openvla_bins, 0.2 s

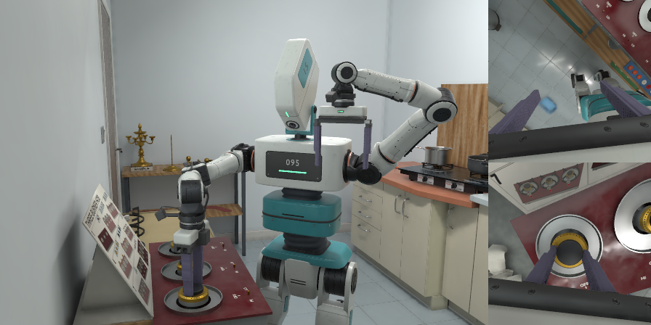R -136 330 1142, 0 99 17, 28 -17 94, 55. L 284 2 1249, 1 99 17, -90 -7 44, 128. Base. Camera 638, -1 -98 -18

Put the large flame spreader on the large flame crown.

128 128 128 128 128 128 98 128 128 128 128 128 128 255 128 128 128
